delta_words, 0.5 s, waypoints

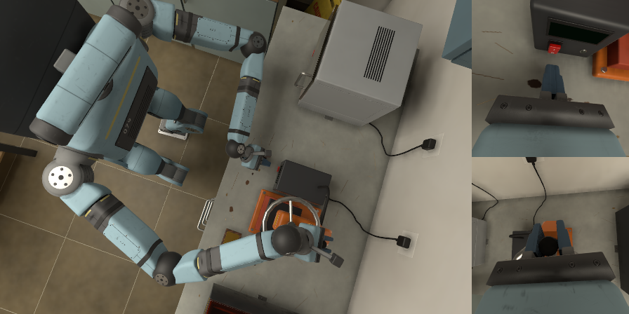R 267 837 -150, 76 63 -17, -21 0 -98, 23. L 134 1155 121, 74 62 -27, -34 0 -94, 0. Camera 1207, 1 99 13, 100 -1 0

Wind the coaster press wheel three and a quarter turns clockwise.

R left 114 near 36 tipaway 0 close 4 L left 1 up 1 near 1 tipaway 0 open 1
